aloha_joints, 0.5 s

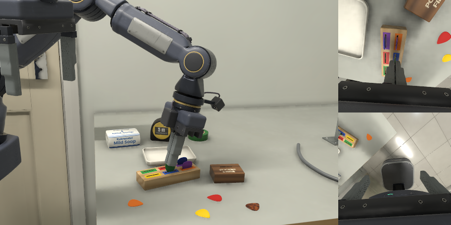R joints -39 33 -3 74 -14 86 39, 445 8 265, 0 0 -100, 0 -100 0, 110. L joints 5 51 -2 62 -8 75 47, 570 245 53, -17 -19 -97, 76 -65 0, 0. Torso joints 455. Camera 832 -399 378, -37 88 -29, 92 39 2
[0.087, 0.888, -0.041, 1.091, -0.142, 1.316, 0.829, 0.00, -0.686, 0.573, -0.051, 1.289, -0.252, 1.496, 0.686, 1.00, 0.455]

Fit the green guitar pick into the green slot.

[0.042, 0.789, -0.054, 1.229, -0.159, 1.261, 0.871, 0.00, -0.687, 0.573, -0.051, 1.289, -0.252, 1.496, 0.686, 1.00, 0.455]
